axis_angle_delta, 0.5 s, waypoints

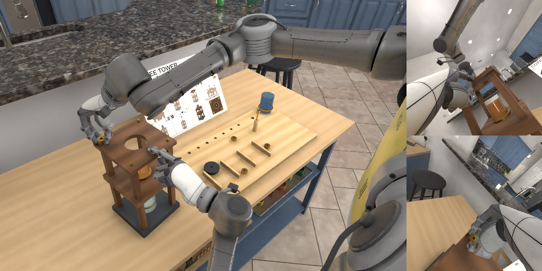R 729 129 320, -1 0 -100, 98 20 -1, 15, tips 16 35 134, 25 65 135, 7 67 134, -11 44 66. L 569 90 251, 87 6 -49, -49 -4 -87, 0, tips 27 -85 102, 31 -119 131, 5 -44 70, -11 -40 63. Base. Camera 186 463 836, 42 -64 -65, -83 -56 2

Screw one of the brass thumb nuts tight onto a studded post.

right position: 0.0 0.3 -0.1; rotation: -0.02 -0.01 -1.00 42.1; gripper: 1.7; thumb: 0.0 -0.1 0.0; index: 0.0 0.1 0.0; middle: 0.1 0.1 0.0; ring: 0.0 0.0 0.1
left position: 0.0 0.2 -0.5; rotation: 0.46 0.89 -0.02 1.1; thumb: 0.0 0.0 0.0; index: -0.2 2.1 0.5; middle: 0.0 0.0 -0.1; ring: 0.0 0.0 0.0
base: 0.0 0.0 0.0
